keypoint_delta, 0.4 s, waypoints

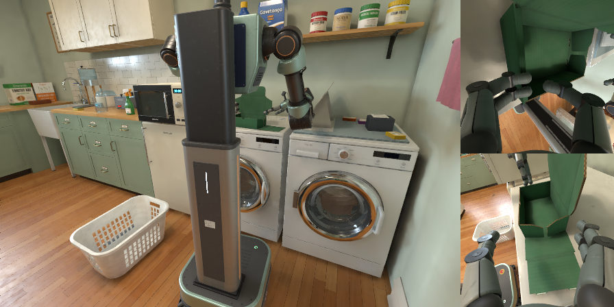R 254 232 1354, -71 45 54, 64 10 76, 125, tips 0 -72 146, 12 70 147, -12 71 147. L 29 262 1498, 52 81 -26, 64 -57 -52, 16, tips 0 17 130, 12 -16 130, -12 -15 130. Base. Camera 1195, -1 35 94, 100 3 0

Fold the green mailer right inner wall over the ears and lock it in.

R484477516542507585547566444t500514500i500479500m500480500 L501515498511489491496504503t500500500i500500501m500475510 B500500500
